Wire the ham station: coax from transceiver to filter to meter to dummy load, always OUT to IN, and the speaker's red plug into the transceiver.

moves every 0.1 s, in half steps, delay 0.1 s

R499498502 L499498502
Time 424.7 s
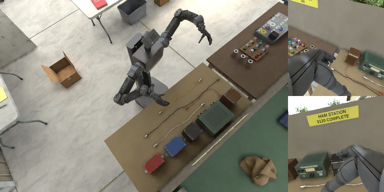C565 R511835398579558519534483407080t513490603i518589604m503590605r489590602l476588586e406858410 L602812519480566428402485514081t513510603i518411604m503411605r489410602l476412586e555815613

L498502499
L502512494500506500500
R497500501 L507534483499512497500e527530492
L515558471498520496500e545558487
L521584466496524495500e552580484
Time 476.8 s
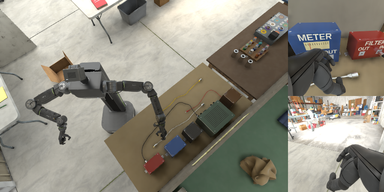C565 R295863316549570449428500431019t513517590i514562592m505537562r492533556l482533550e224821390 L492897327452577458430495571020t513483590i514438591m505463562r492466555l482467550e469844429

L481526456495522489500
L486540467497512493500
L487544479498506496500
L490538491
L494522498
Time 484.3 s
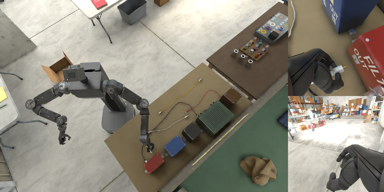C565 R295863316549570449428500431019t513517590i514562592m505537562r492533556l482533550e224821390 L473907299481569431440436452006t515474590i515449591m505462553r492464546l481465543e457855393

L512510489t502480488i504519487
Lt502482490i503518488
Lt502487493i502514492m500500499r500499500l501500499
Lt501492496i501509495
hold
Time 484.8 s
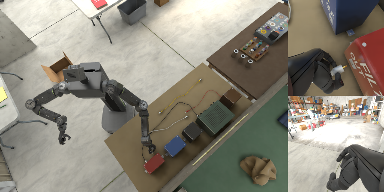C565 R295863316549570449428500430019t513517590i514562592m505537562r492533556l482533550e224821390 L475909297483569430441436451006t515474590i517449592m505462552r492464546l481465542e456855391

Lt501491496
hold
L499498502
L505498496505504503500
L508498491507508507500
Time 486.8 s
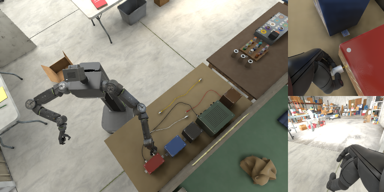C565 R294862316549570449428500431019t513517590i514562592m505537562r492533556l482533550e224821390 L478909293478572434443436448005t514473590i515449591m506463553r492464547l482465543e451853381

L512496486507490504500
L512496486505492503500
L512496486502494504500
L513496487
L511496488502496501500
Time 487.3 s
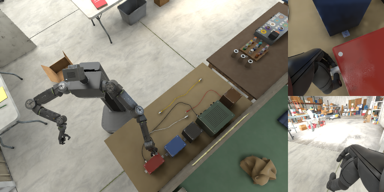C565 R294863316550570449428500430019t513517590i514562592m505537562r492533556l482533550e224821390 L479909291479574436448436443004t511472589i515448592m506463553r492464547l482465543e448850375

hold
L507496493t508476484
L507498497495502497500
L503498502488506492500
L501500506486508488500
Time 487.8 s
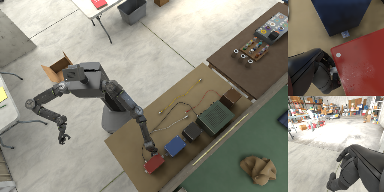C565 R294863316550570449428500430019t513517590i514562592m505537562r492533556l482533550e224821390 L479908291481573435447436444003t510471589i515448592m506463553r492464547l482465543e448851376

L497500508488508489500
L497500508493504493500
L499498504495502497500
L499498504t506477484i506525482
hold
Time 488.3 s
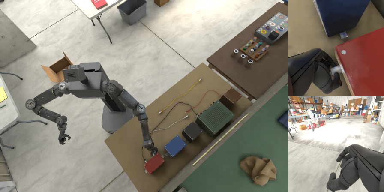C565 R294863316549570449428500431019t513517590i514562592m505537562r492533556l482533550e224821390 L479909291482570431442436449004t512472590i515448592m506463553r492464547l482465543e451853381

hold
Lt503483489i504519488
Lt501493497i501508497
Lt500501500i500499500
hold
Lt500501500i500498500
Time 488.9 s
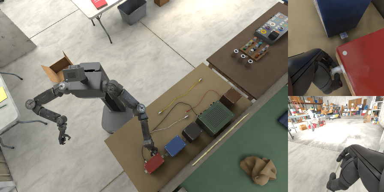C565 R295863316549570449428500430019t513517590i514562592m505537562r492533556l482533550e224821390 L479909292482570431442436450006t512474590i515447592m506463553r492464547l482465543e452853382

Lt500502499i500498499
Lt500505500i499495499m500500501r500500501l500500501
Lt500510500i499491499m500501505r500500503l501502502
Lt501508501i499493500m500501506r500501503l501502503
Lt501504500m500501506r500502505l501502503
Lm500500505r500501503l500501504
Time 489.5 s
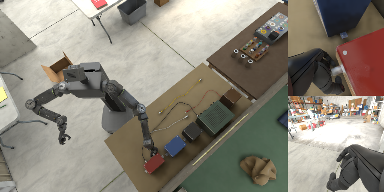C565 R295863316549570449428500430019t513517590i514562592m505537562r492533556l482533550e224821390 L479909292482570431442436450019t512483590i514439591m506464557r492464549l482467545e452853382

Lr500500503
Li500501500r500500503
L494490508r500500502l500500501
L487482515m500500501l500500501
L479470524498502499500r500501501
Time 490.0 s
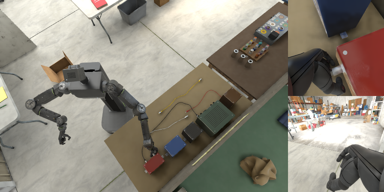C565 R294863316549570449428500430019t513517590i514562592m505537562r492533556l482533550e224821390 L479908292482570431442436450019t513483590i514439592m505464562r492466554l482468549e453854384

L469462532499506497500
L458458537496510495500e537490552
L447456539496516492500
L437462537493524488500
L432470533491530484500
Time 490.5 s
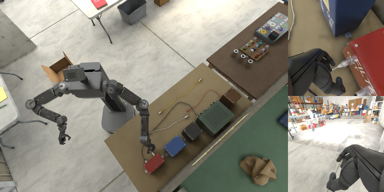C565 R295863316549570449428500430019t513517590i514562592m505537562r492533556l482533550e224821390 L470899299481569430436437455019t513483590i514439592m506464562r492467555l482468549e461852395

L432478526490534483500
L431484521489538481500
L433488517489540481500
L434490516487540479500
L434492516487540479500
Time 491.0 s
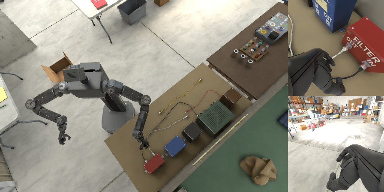C565 R294863316549570449428500430019t513517590i514562592m505537562r492533556l482533550e224821390 L456896304473567431420445477019t513483590i514439592m506464562r492467555l482468549e464850402

L434490516487538479500
L434490516487538479500
L433490513487540479500
L435492514487540479500e504494508
L435490514487538479500e504494505
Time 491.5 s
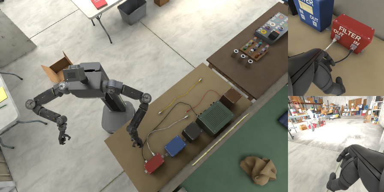C565 R294863316549570449428500430019t513517590i514562592m505537562r492533556l482533550e224821390 L440893307463566435409460511019t513483590i514439592m506464562r492467555l482468549e466849407

L434490516489538481500
L434490516489538481500
L435490514487540479500
L435490514487540479500
L435490514487540479500
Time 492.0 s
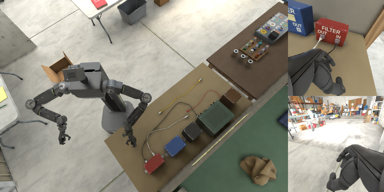C565 R294863316549570449428500430019t513517590i514562592m505537562r492533556l482533550e224821390 L425892310455567441412477542019t513483590i514439592m506464562r492467555l482468549e466849408

L434490516487538479500
L438490513489536481500
L441492513490534483500
L453492509490528486500
L463494509493522488500
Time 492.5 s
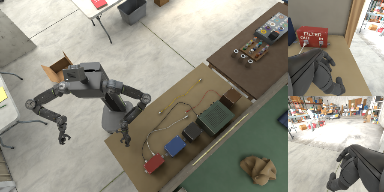C565 R294863316549570449428500431019t513517590i514562592m505537562r492533556l482533550e224821390 L412890313450570448424494564019t513483590i514439592m506464562r492467555l482468549e465851408

L478496507496512492500
hold
L498498503
hold
hold
B500501501
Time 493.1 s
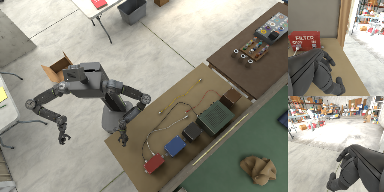C565 R294863316549570449428500430019t513517590i514562592m505537562r492533556l482533550e224821390 L407889314449571451430500572019t513483590i514439592m506464562r492467555l482468549e464852407

B500506504
B499512508
B498519512
B497526517
B497532521
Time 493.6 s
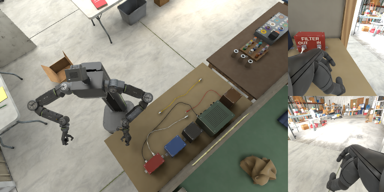C565 R304863315551570450430500428019t513517590i514562592m505537562r492533556l482533550e230821387 L416889316451571449428500569019t513483590i514439592m506464562r492467555l482468549e470851410

B496538525
B496543529
B495548532
B494553535
B493557537
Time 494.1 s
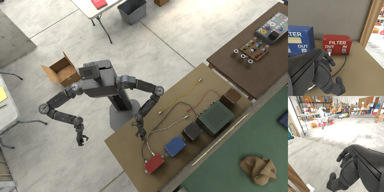C565 R346863314557570457439500420019t513517590i514562592m505537562r492533556l482533550e266821377 L457889329458571444420500560019t513483590i514439592m506464562r492467555l482468549e501851430

B493561540
B493564542
B492566544
B492567545
B492568545
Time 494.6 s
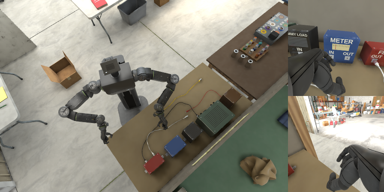C565 R402863321563570467453500412019t513517590i514562592m505537562r492533556l482533550e312821370 L510889354467571437411500546019t513483590i514439592m506464562r492467555l482468549e535851461

B492568545
B492568545
B492567545
B492565543
B492562541
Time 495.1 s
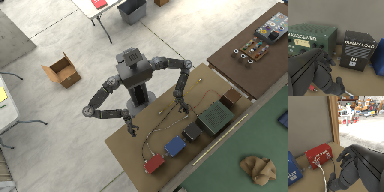C565 R459863338567570478469500405019t513517590i514562592m505537562r492533556l482533550e362821371 L559889389478571433405500531019t513483590i514439592m506464562r492467555l482468549e566851498

B493560539
B494556538
B494552535
B495547531
B496542527
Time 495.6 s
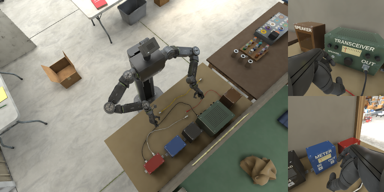C565 R502863359570570487482500402019t513517590i514562592m505537562r492533556l482533550e401821378 L594889423488571430401500517019t513483590i514439592m506464562r492467555l482468549e586851532

B496536524
B497530520
B498524516
B499518512
B499511507
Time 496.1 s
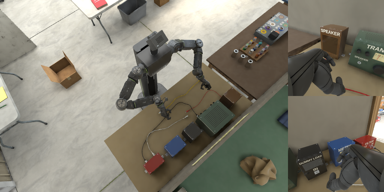C565 R522862371571570492489500401019t513517590i514562592m505537562r492533556l482533550e419821383 L610889442492571430401500510019t513483590i514439592m506464562r492467555l482468549e594852548

hold
hold
hold
hold
hold
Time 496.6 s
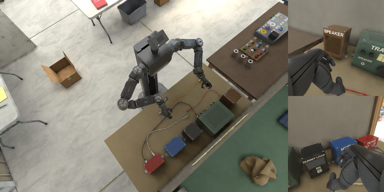C565 R523863372571570493490500401019t513517590i514562592m505537562r492533556l482533550e422821384 L611889443493571430400500510019t513483590i514439592m506464562r492467555l482468549e595852552

hold
R513516506499492502500
R529536507499484504500
R548556511498476506500
R564568512500468507500
